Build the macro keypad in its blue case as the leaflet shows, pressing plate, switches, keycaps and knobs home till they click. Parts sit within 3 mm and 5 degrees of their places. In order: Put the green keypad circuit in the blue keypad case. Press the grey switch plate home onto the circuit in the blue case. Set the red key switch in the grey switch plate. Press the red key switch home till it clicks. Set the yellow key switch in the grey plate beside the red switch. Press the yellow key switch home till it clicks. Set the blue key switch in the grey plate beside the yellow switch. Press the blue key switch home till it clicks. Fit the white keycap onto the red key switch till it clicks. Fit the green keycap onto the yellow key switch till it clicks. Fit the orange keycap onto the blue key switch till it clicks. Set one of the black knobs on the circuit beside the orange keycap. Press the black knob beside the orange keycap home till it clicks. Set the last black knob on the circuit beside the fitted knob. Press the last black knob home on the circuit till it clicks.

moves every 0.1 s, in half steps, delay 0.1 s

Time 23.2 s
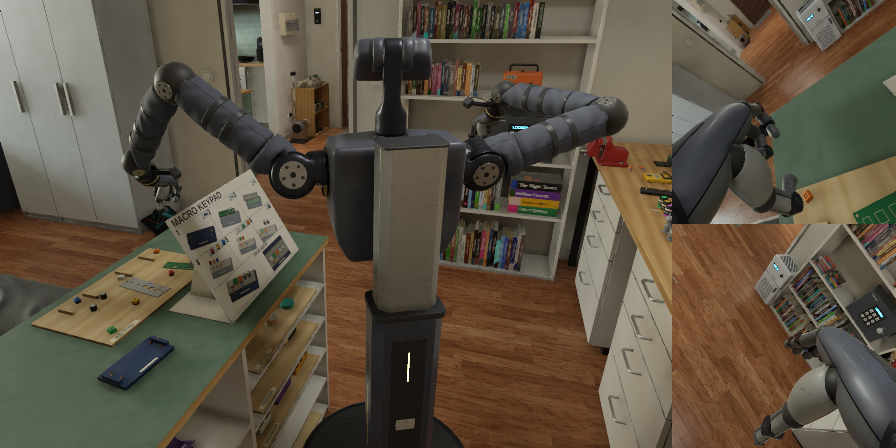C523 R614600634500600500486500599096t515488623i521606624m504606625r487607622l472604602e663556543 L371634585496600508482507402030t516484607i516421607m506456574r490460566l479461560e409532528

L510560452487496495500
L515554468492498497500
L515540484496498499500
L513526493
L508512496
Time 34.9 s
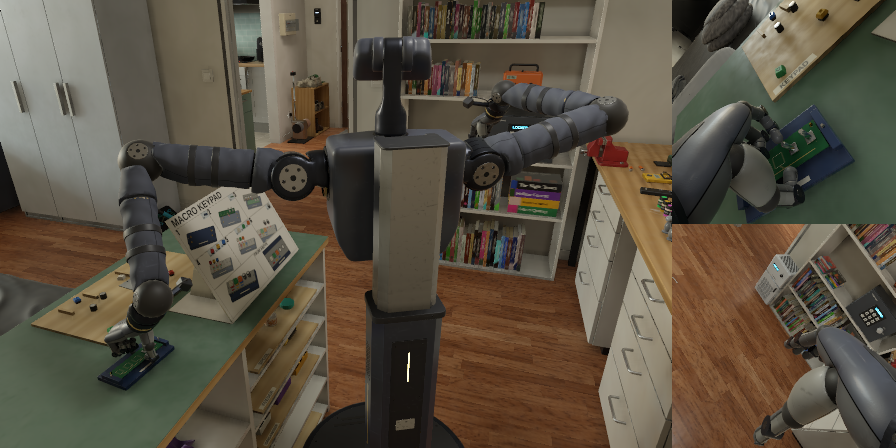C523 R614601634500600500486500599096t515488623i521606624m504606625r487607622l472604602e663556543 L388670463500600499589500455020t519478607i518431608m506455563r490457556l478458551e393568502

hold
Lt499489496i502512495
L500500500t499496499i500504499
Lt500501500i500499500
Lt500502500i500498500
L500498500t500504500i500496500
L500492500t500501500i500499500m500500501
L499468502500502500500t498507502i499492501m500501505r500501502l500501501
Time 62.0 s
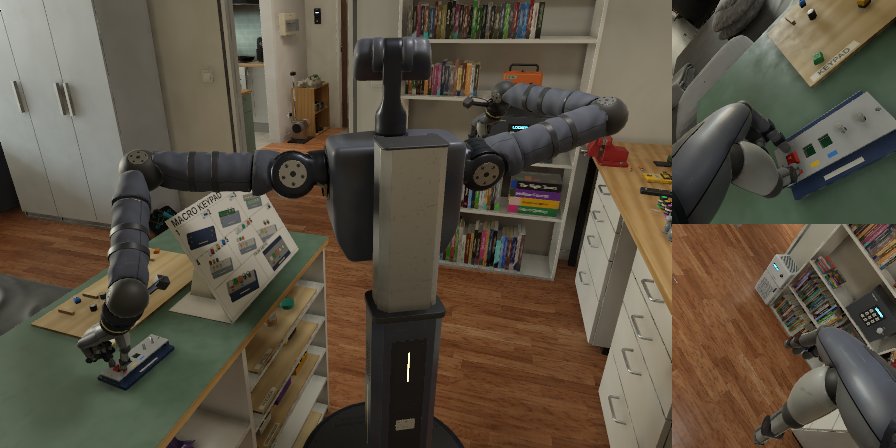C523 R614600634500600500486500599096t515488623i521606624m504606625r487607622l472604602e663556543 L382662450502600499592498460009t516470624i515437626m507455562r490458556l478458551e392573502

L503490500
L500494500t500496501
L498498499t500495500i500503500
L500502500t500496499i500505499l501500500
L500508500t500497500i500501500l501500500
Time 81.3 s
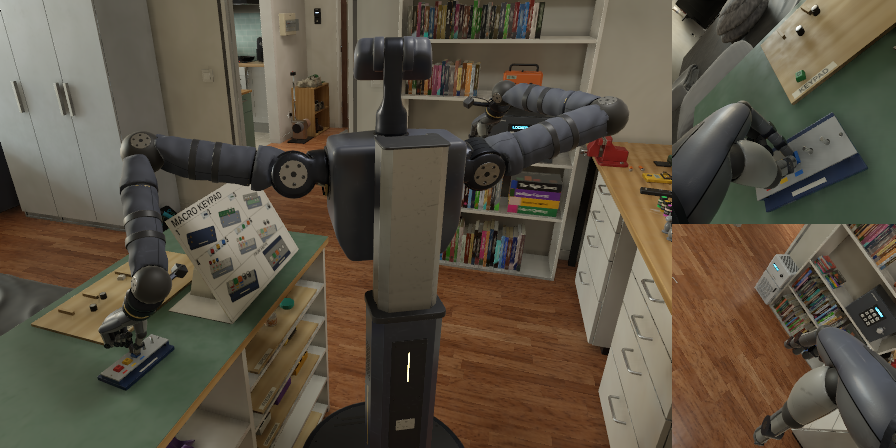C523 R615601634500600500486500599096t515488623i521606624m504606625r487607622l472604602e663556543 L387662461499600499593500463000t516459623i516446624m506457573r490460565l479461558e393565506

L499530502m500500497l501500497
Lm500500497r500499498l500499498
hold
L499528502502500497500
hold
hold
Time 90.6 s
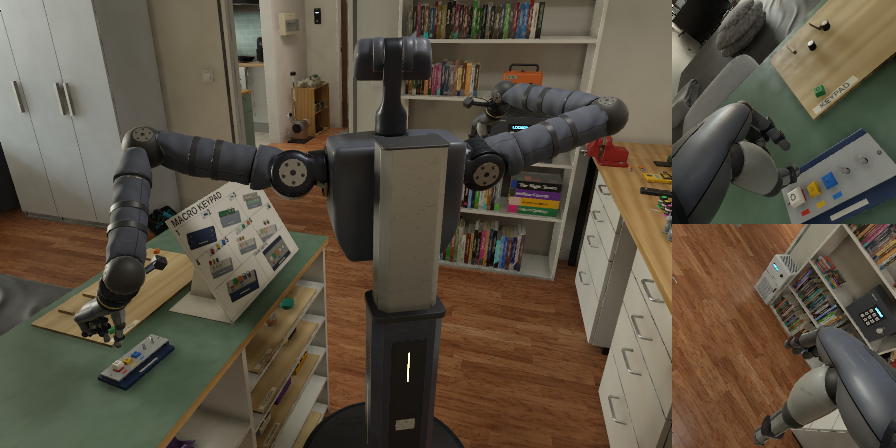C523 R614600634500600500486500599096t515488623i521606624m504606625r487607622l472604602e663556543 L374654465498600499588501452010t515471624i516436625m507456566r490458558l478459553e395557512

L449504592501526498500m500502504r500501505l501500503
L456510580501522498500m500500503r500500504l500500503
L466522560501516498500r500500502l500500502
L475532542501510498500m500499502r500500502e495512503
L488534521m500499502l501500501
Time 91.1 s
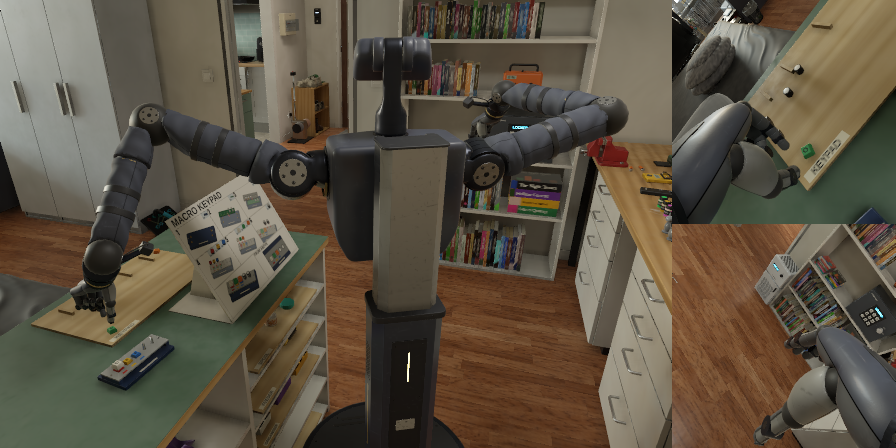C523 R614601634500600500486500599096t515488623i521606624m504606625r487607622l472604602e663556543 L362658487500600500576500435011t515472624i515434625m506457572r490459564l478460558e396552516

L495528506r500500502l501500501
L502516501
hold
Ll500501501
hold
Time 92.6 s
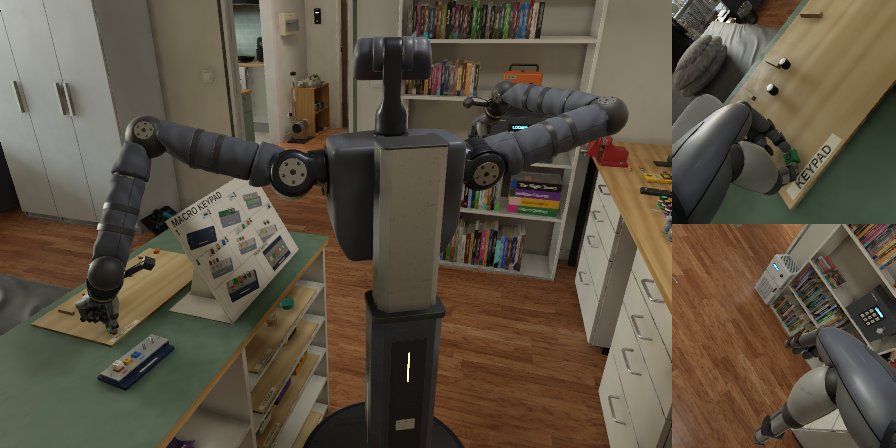C523 R614600634500600500486500599096t515488623i521606624m504606625r487607622l472604602e663556543 L361667489500600500576500435005t515467624i516439626m507456574r490459566l479461560e395557513

L500502500t500496498i500505498m500500499r500500499l500500499
Lt501490497i501510497m500500497r500500497l501500498
Lt501486496i502513496l501500497
L501496498i502512496m500500497r500500497
L502472497500498500500t501486496i502512496m500500497r500500497l501499497
L507446491500494500500i502513496m500500497
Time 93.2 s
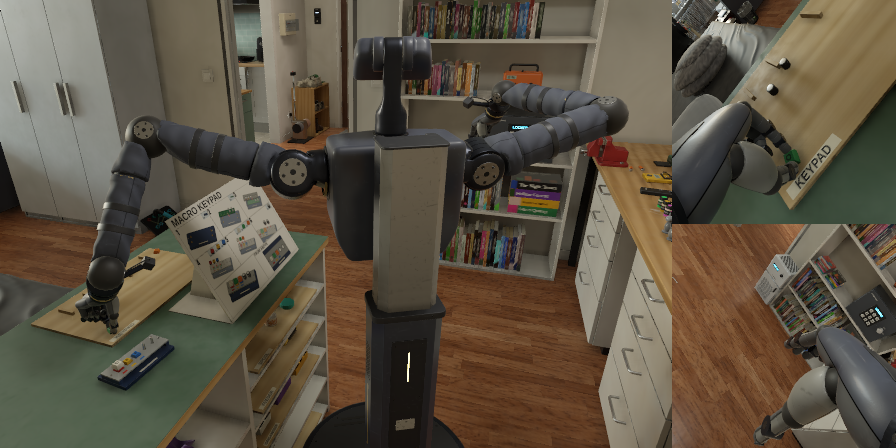C523 R614600634500600500486500599096t515488623i521606624m504606625r487607622l472604602e663556543 L361666489501600500576500435003t515466624i516441625m507456571r490460563l479461557e395556514

L525438464500486500500m500500497r500500497l500499498
L546446434500478500500m500500497r500500497l500500498
L558468416500474500500
L561490408500472497500i502513495m500500497r500499497l500499498
L559502414500476497500
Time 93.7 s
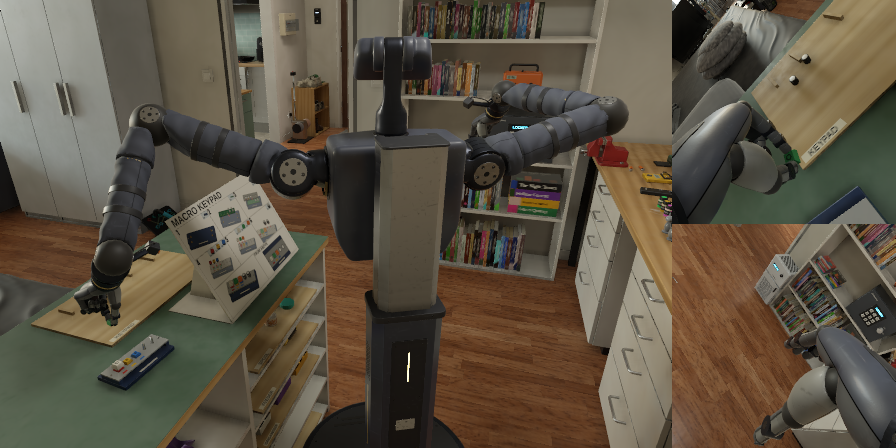C523 R615601634500600500486500599096t515488623i521606624m504606625r487607622l472604602e663556543 L372654474500600500586500449003t515466624i516441625m507456567r490460559l479460553e396554514

L552504427500480500500t502487496m500500497l500499498
L542506439498486499500
L534510450498490499500m500499498r500499499l500499499
L522516469
L509518485
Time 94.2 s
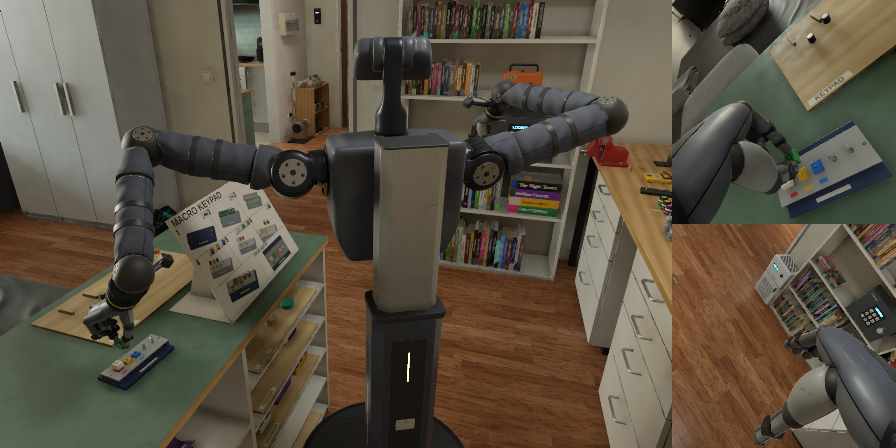C523 R614600634500600500486500599096t515488623i521606624m504606625r487607622l472604602e663556543 L384655456501600500593499463003t515466624i516441625m507455563r490458557l478459551e393565507

L504512495
hold
hold
L500500500
hold
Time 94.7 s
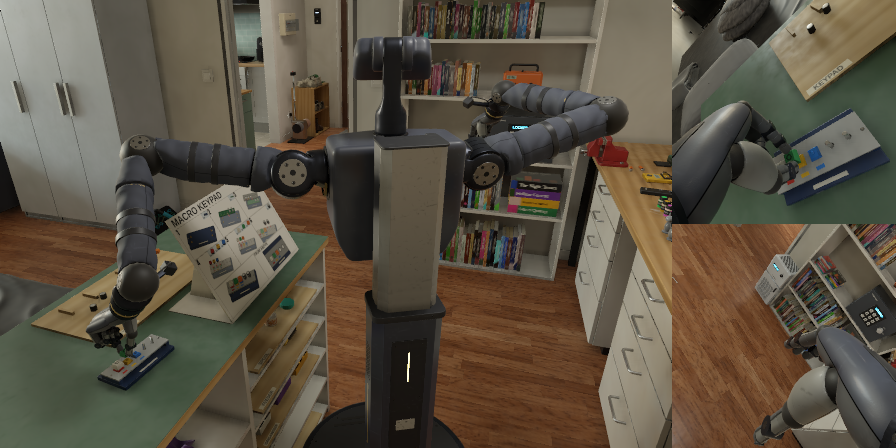C523 R614600634500600500486500599096t515488623i521606624m504606625r487607622l472604602e663556543 L385657455501600499593499463003t515466624i516441625m507455563r490458556l478458551e393566506

L500506497502502501500
L500510497
L501512498502502501500
L500512500
L500512500
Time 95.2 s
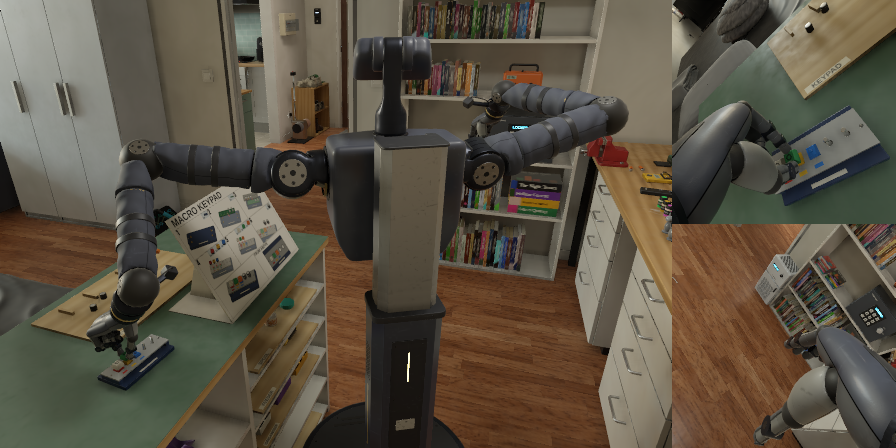C523 R614600634500600500486500599096t515488623i521606624m504606625r487607622l472604602e663556543 L385660455500600501592500462003t515466624i516441625m507455563r490458556l478458551e393569505

L500512500
L500514500
L500518500
L500518500
hold
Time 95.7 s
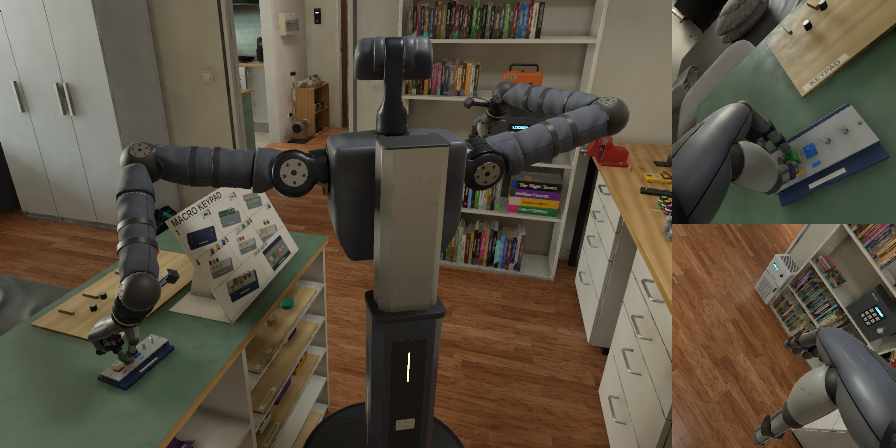C523 R615601634500600500486500599096t515488623i521606624m504606625r487607622l472604602e663556543 L385661455500600500592500461004t516466624i516440625m507455563r490458556l478458551e392570504

hold
L500506500t500493498i501507498
L500498500t500499500i500500501
L498498499t500502500i500498500
L497496500t500501500i500500499
L487476510500506500500t500501499i500499499
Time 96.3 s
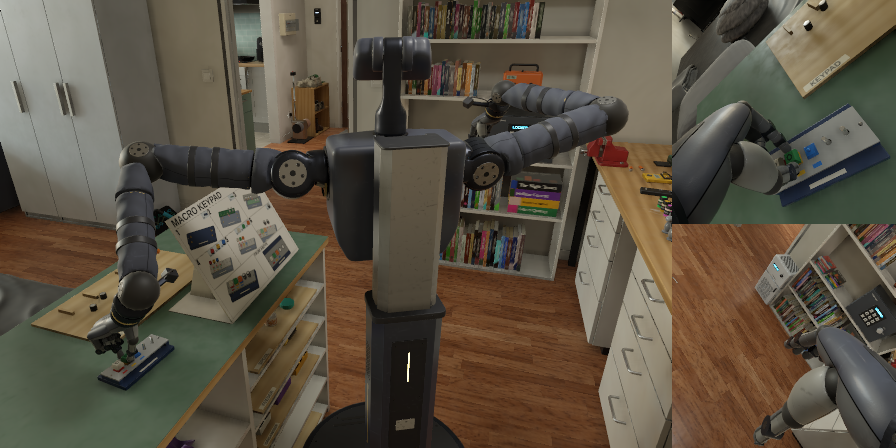C523 R614600634500600500486500599096t515488623i521606624m504606625r487607622l472604602e663556543 L384661455500600501592500462007t516469624i516439625m507455563r490458556l478458551e393569505

L470458525500512500500t500502500i500497500
L442464548500524500500t500503500m500500501
L417482570500536500500i500497500m500500502r500501502l500501501
L406492579500546500500i499498500m500501507r500502506l501502505e506472528
L404498580500550500500i499498500m500501504r500501505l500502504
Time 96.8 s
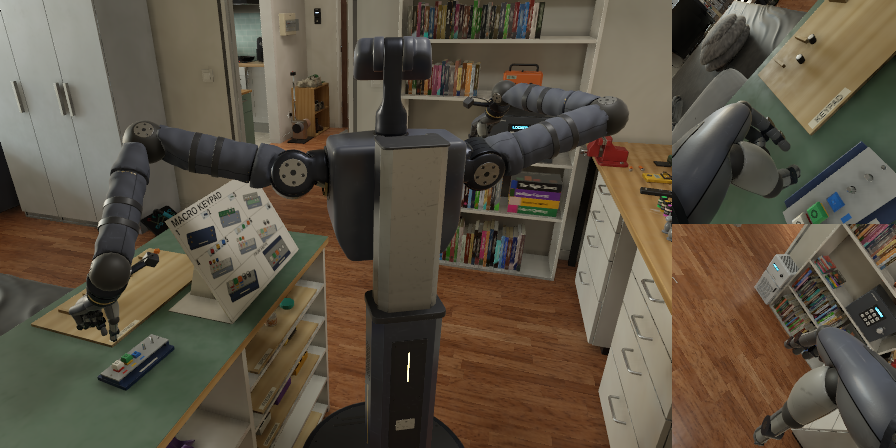C523 R614601634500600500486500599096t515488623i521606624m504606625r487607622l472604602e663556543 L367654469501600500579500438011t516471624i516436625m507455565r490459559l478459552e394558511

L404500580500550500500t499501500m499501507l501501506
L404498580502552501500m499500505r500500502l500501504
L406498579500552503500m499500505r500500502l501501504
L406500579500550503500m500500502r500500502l500500502
L412500574502542501500m500500502r500500502
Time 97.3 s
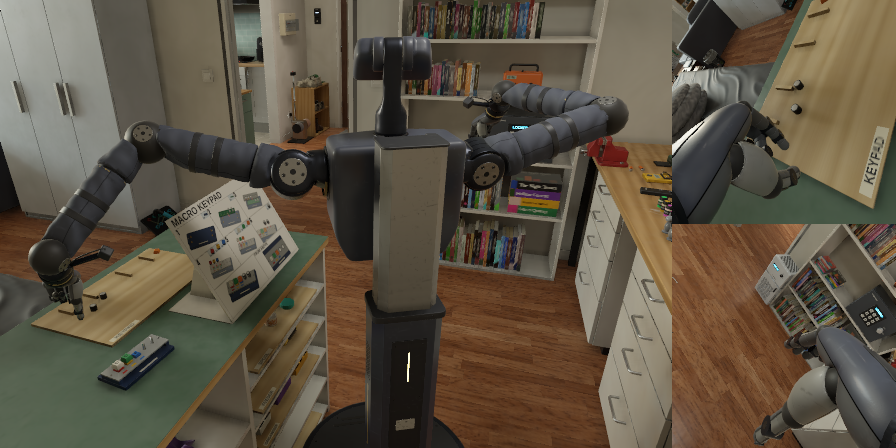C523 R614600634500600500486500599096t515488623i521606624m504606625r487607622l472604602e663556543 L341654491500600500540500408012t515472624i515434625m506457573r490460564l479461559e393562511

L419500568502536501500r500500502
L425500576502530501500
L430500593500520500500r500500501
L454496604500508503500
L491494612
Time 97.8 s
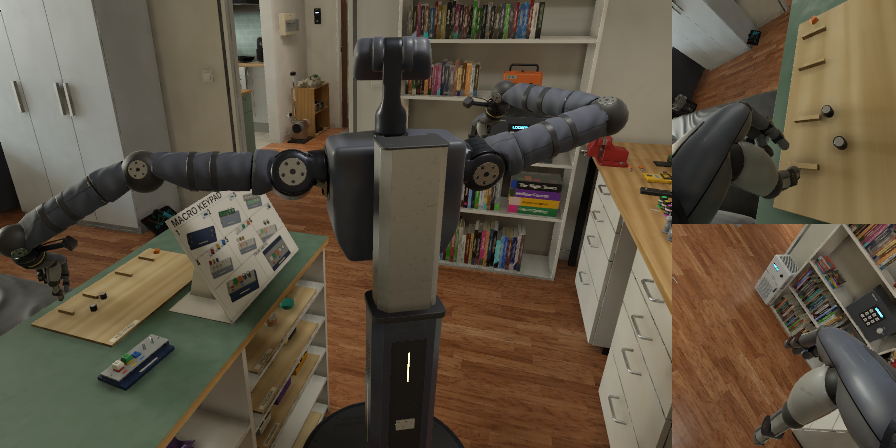C523 R614600634500600500486500599096t515488623i521606624m504606625r487607622l472604602e663556543 L322654514501600500518499402012t515472624i515434625m506457574r490460566l479461560e392575506

L522494621e506434551
L543496620e511428557
L550498615
L551498613
L549500612
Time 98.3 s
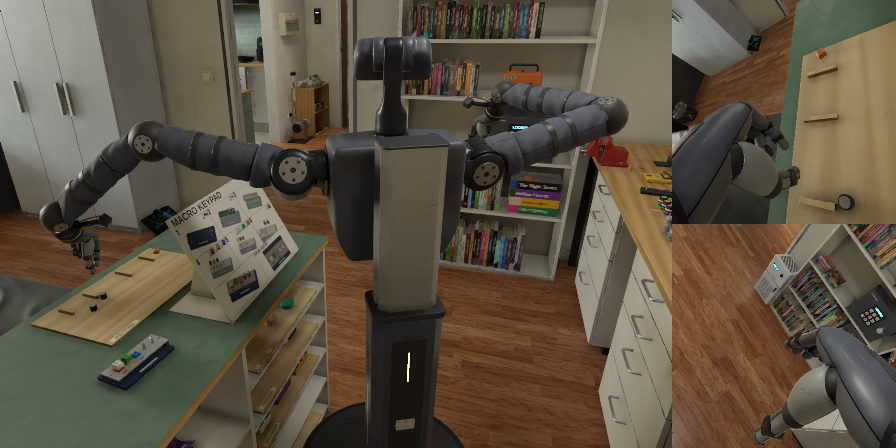C523 R614600634500600500486500599096t515488623i521606624m504606625r487607622l472604602e663556543 L332654547500600500518500402012t515472624i515434625m506457574r490460566l479461560e395558520

L548500614
L548498614e516474548
L549498612e517480554
L548502608
L543506597
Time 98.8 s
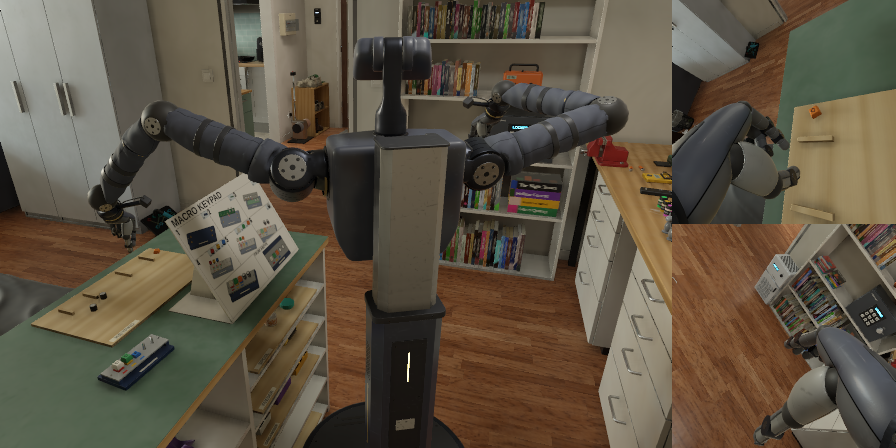C523 R614601634500600500486500599096t515488623i521606624m504606625r487607622l472604602e663556543 L345654578500600500518500402012t515472624i515434625m506457574r490460566l479461560e399552533

L534516577
L524528557
L514534534
L506532515
L500520503
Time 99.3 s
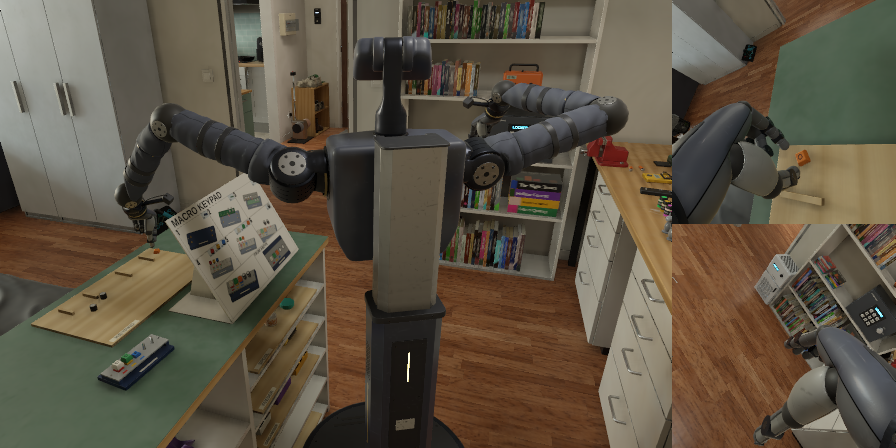C523 R614600634500600500486500599096t515488623i521606624m504606625r487607622l472604602e663556543 L351661592500600500518500402012t515472624i515434625m506457574r490460566l479461560e399556539

L500508500
hold
hold
L500498500500502500500
L502500504500506500500
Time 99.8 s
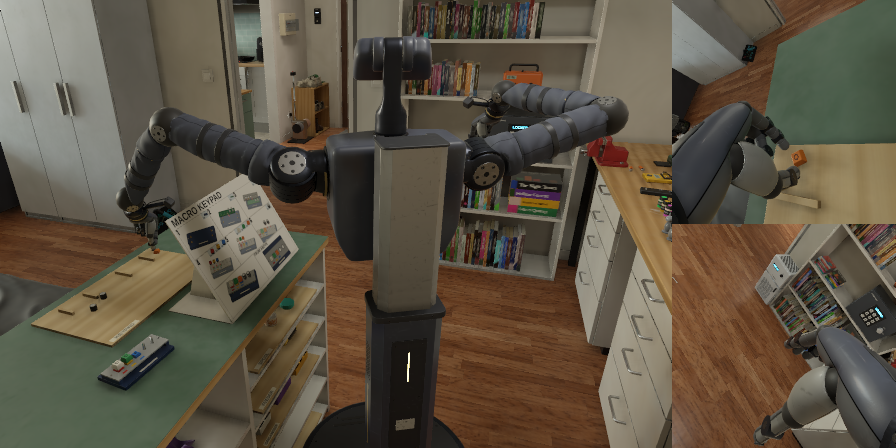C523 R614600634500600500486500599096t515488623i521606624m504606625r487607622l472604602e663556543 L351662592500600500517500401012t515472624i515434625m506457574r490460566l479461560e399557539

L503504510500508500500
L502510507500506500500
L500514503
L500518500
L498520499t500496500i500503500
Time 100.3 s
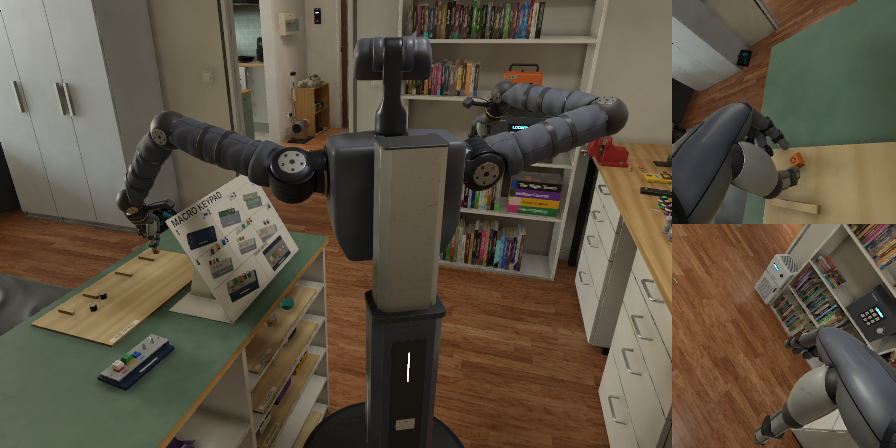C523 R614600634500600500486500599096t515488623i521606624m504606625r487607622l472604602e663556543 L351665593500600500513500401012t515472624i515434625m506457574r490460566l479461560e398561540

L498514499i500504500
L500506500t500496500
Lt500496500i500504500
Lt500496500i500504500
Lt500496500i500505500
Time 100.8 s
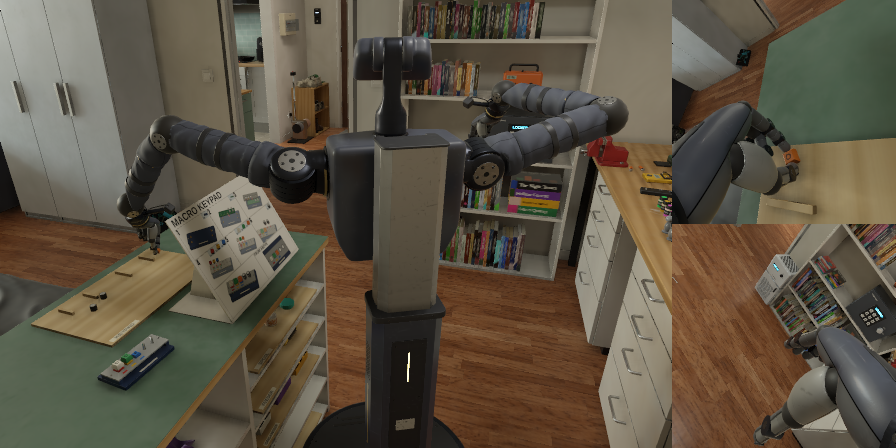C523 R614600634500600500486500599096t515488623i521606624m504606625r487607622l472604602e663556543 L351667593500600500513500401005t515467624i515438626m506456574r490460566l479461560e397562540

Lt500498499i500503499
Lt501493497i501508497m500500498r500500498l500500498
Lt501487495i502513495m500500497r500500497l501500497
L500496500
L498468496t501486496m500500497r500500497l501499497
L494442485t502487496m500500497r500500497e514452498
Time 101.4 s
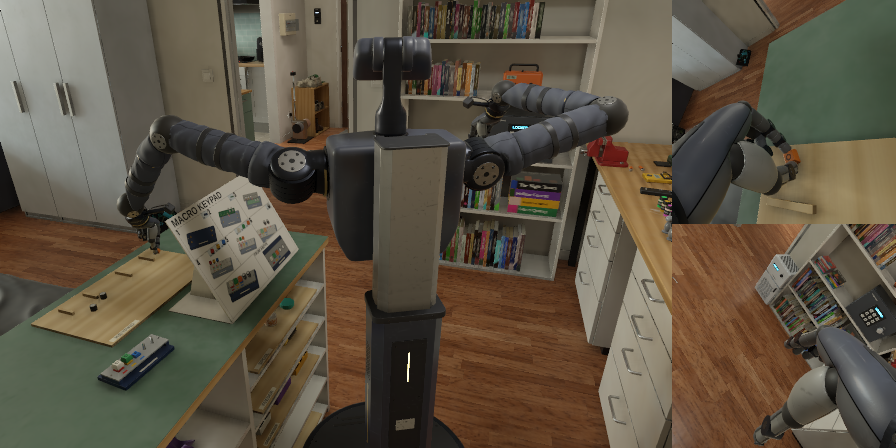C523 R614600634500600500486500599096t515488623i521606624m504606625r487607622l472604602e663556543 L351666593500600500513500401003t515466624i516440625m506456572r490460563l479461557e398560540

L481436452i502512496m500500497l500500498
L467448419m500500497r500500497l500500498
L457472396
L451492388m500500497r499499497l500499498
L450502385
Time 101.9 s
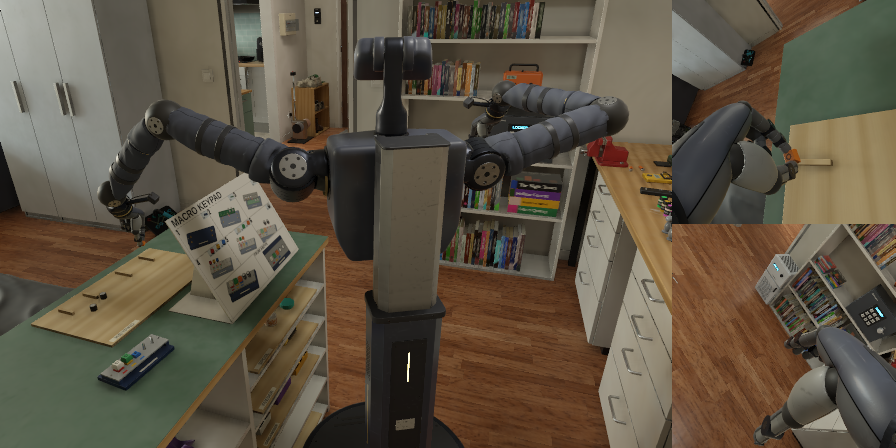C523 R614601634500600500486500599096t515488623i521606624m504606625r487607622l472604602e663556543 L344653574500600501513501401003t515466624i516440625m506456567r491460559l479460553e397553528

L452502386m500500497l500499498e485524461
L453500387
L453500387m500499498r500499499
L452502386
L453502385
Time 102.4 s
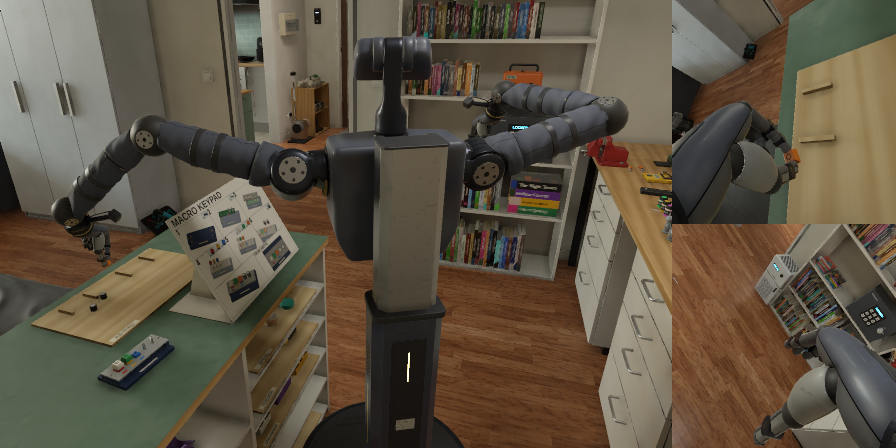C523 R614601634500600500486500599096t515488623i521606624m504606625r487607622l472604602e663556543 L331654542500600501513501401003t515466624i516440625m506455564r490458557l478459551e393562516

L459502384m500500499r500498499
L471502384
L506502388500494500500
L541500395500488500500
L563496412497476500500e507442523
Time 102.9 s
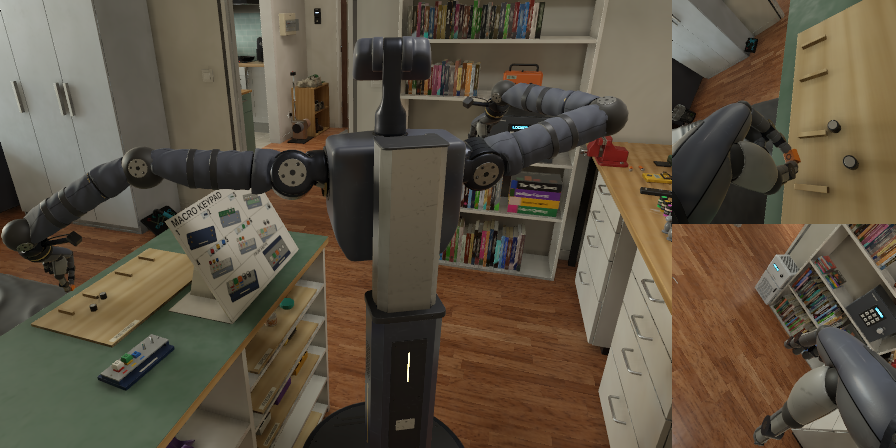C523 R614600634500600500486500599096t515488623i521606624m504606625r487607622l472604602e663556543 L326654511500600501516501401003t515466624i516440625m506455563r490457556l478459551e392570507

L577498428497466500500
L584498431498458499500
L592500427500452497500
L597502424500448497500
L599502422500446497500
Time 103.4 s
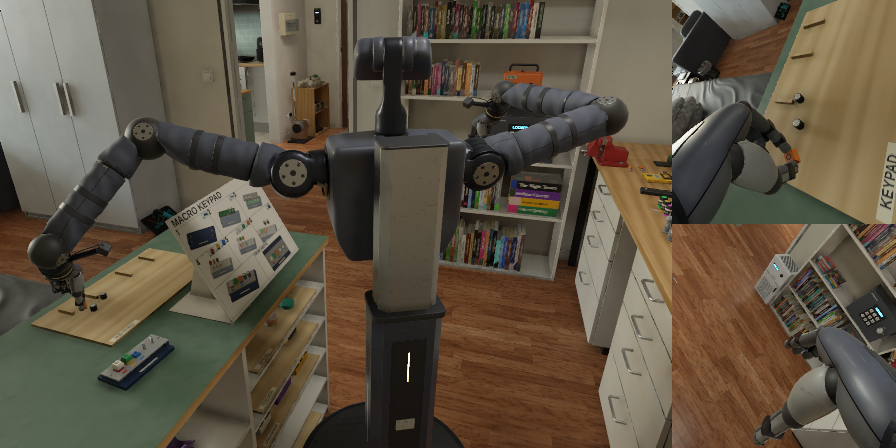C523 R614600634500600500486500599096t515488623i521606624m504606625r487607622l472604602e663556543 L349654490500600501551500414003t515466624i516440625m506455563r490457556l478459551e396554512

L599500425500448497500e505488504
L598500427500448497500
L591502429500452497500
L583504436500460497500
L571506444500470497500
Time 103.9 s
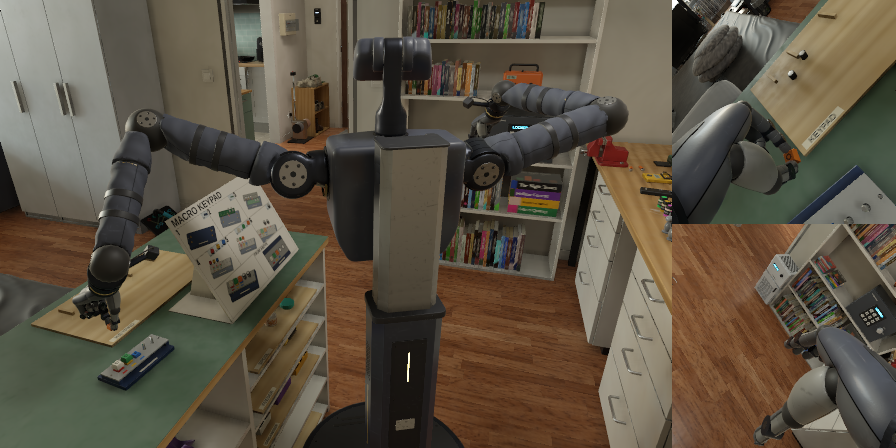C523 R614601634500600500486500599096t515488623i521606624m504606625r487607622l472604602e663556543 L375654470501600501585500448003t515466624i516440625m506455563r490457556l478459551e396555510

L558508454498478499500
L540514468500486500500
L524518483
L511516493
L502508497498500499500
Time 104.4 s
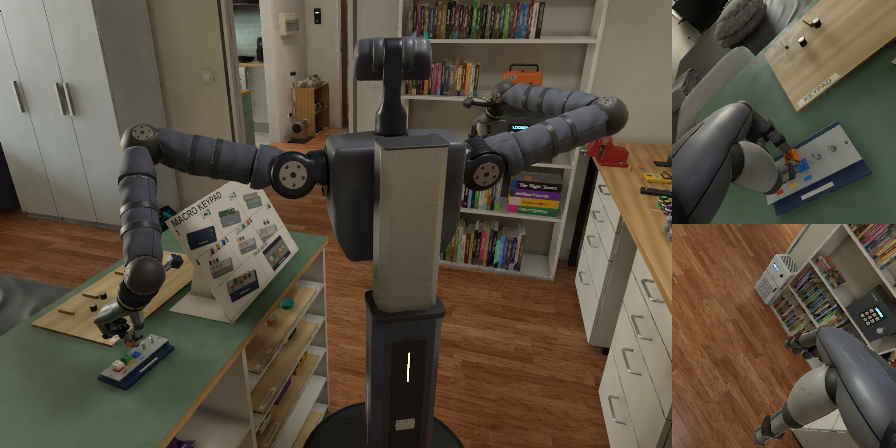C523 R614600634500600500486500599096t515488623i521606624m504606625r487607622l472604602e663556543 L387657461501600502592500461003t515466624i516440625m506455563r490457556l478459551e394562506

hold
hold
hold
L502504501499500502500
L502510501496500505500
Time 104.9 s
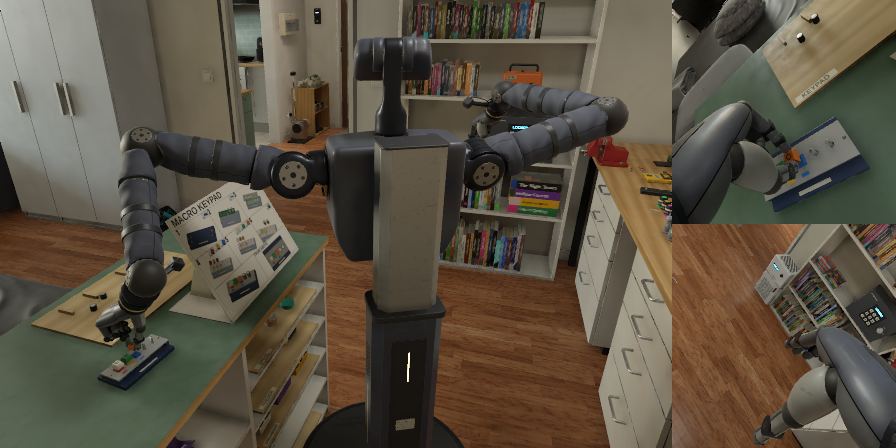C523 R614600634500600500486500599096t515488623i521606624m504606625r487607622l472604602e663556543 L387658461501600501592499461003t515466624i516440625m506455563r490457556l478459551e394562506

L502512501
L500512500
L500512500
L500514500
L500516500
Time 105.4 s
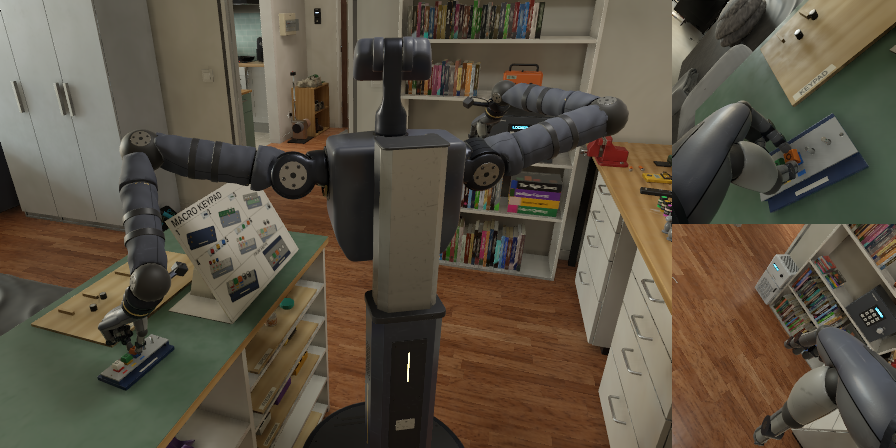C523 R614600634500600500486500599096t515488623i521606624m504606625r487607622l472604602e663556543 L387661461499600499592500461003t515466624i516440625m506455563r490457556l478459551e393564506

L500518500
hold
hold
hold
L500506500t501494498i501507498
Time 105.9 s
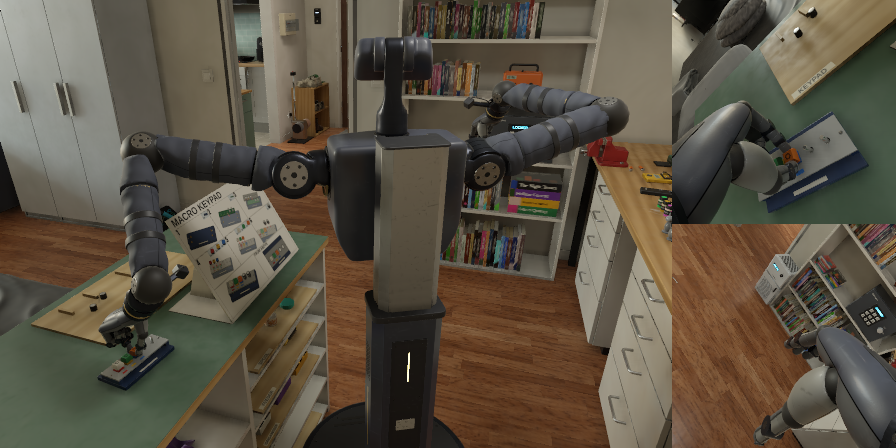C523 R615601634500600500486500599096t515488623i521606624m504606625r487607622l472604602e663556543 L387662461498600499592501461004t515466624i516440625m506455563r490457556l478459551e393564505

L500498500t500499500i500500501
L500498500t500502500i500498500
L499494502t500501500i500499500
L490476513500502500500t500501500i500499499
L476460527500506500500t500502500i500497500
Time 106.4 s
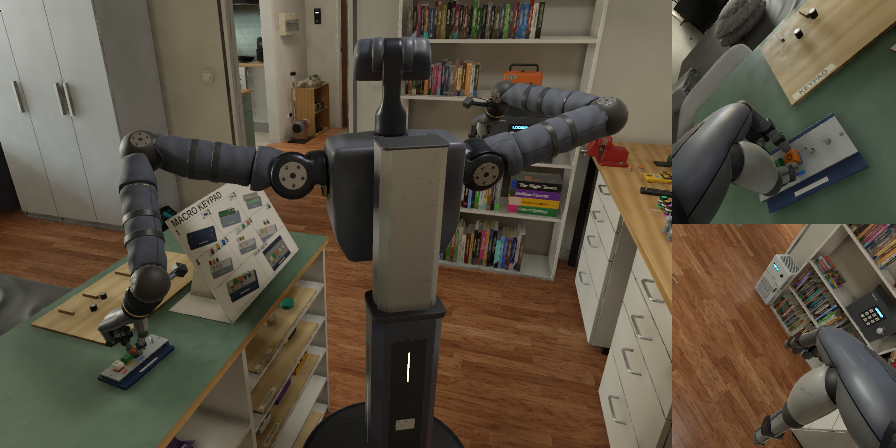C523 R614600634500600500486500599096t515488623i521606624m504606625r487607622l472604602e663556543 L386659462499600499592501461006t515468624i516438625m506455563r490457556l478459551e394561507

L452464551500518500500t500503500m500500501
L431480573500530500500t500503500i499497500m500500502r500501502l501502503
L419492584500538500500t500503500m500501507r500502506l500502505
L417498587501542498500m500501505r500502504
L417498587501544498500i500499500m500501507r500502506
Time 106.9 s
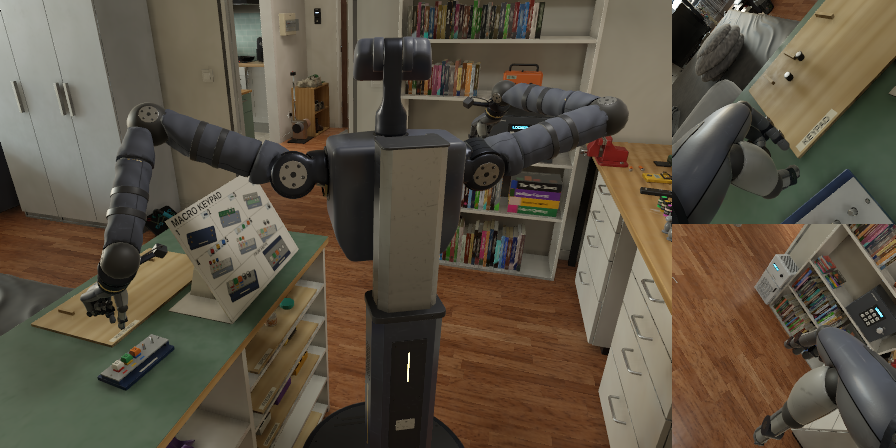C523 R614600634500600500486500599096t515488623i521606624m504606625r487607622l472604602e663556543 L368654481500600500577500436012t515472624i515434625m507456568r490459560l478461555e398549514

L420498587500544500500m500500505r500501505l501500502
L421498585502542501500m500500505e496508515
L422500584502540501500l501500502
L428506576500534500500r500500501l500500502
L437510568500526500500
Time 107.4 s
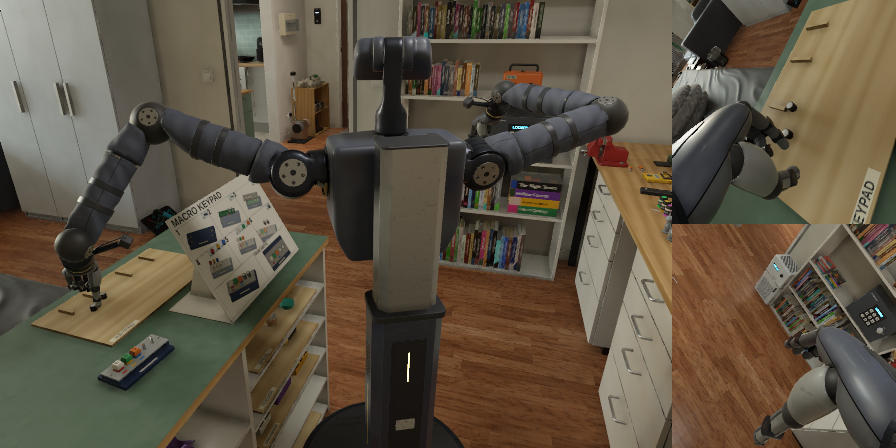C523 R614600634500600500486500599096t515488623i521606624m504606625r487607622l472604602e663556543 L346654504500600500547500412012t515472624i515433625m507457574r490460565l479461558e397552516

L452522551502518501500
L467530535502510501500l500500501
L484532518
L494526505
L500516500
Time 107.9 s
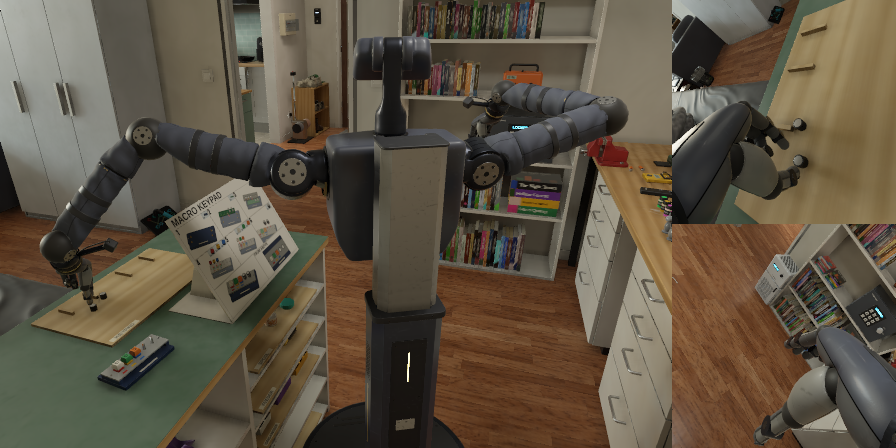C523 R614600634500600500486500599096t515488623i521606624m504606625r487607622l472604602e663556543 L338662512500600500539500408012t515472624i515433625m507457574r490460566l478461560e394559514

hold
hold
L502508501
L500516503
L500522500
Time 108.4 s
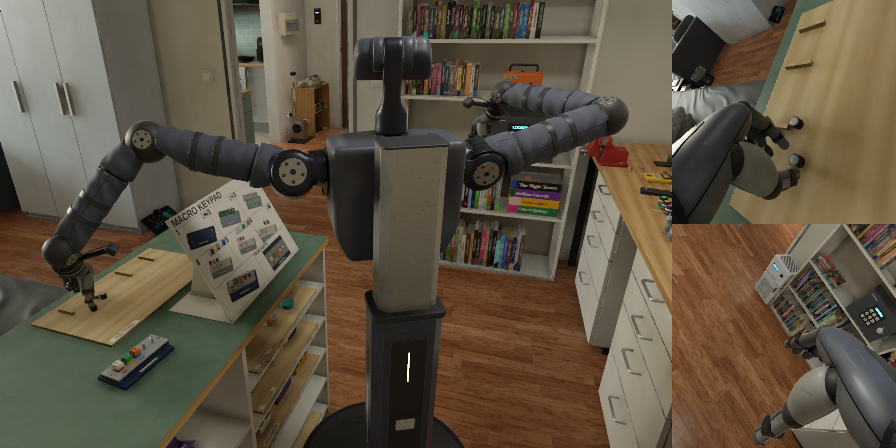C523 R614600634500600500486500599096t515488623i521606624m504606625r487607622l472604602e663556543 L338664512500600500539500408012t515472624i515433625m507457574r490460566l478461560e394561513

L500520500t500498500i500503500
L500512500t500497500i500504500
L500506500i500504500
Lt500497500i500504500
Li500504500
